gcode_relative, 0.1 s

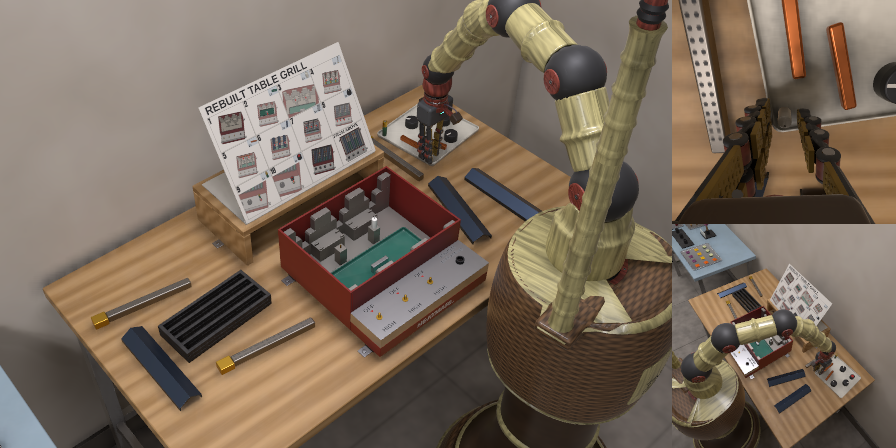R 628 -280 38, 0 -1 -100, -12 -99 1, 27. Base. Camera -371 1206 1503, 48 -53 -70, -74 -67 0

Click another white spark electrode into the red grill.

G91 G1 X0.0 Y0.0 Z0.0 A0.0 B0.0 C0.0 S6.2
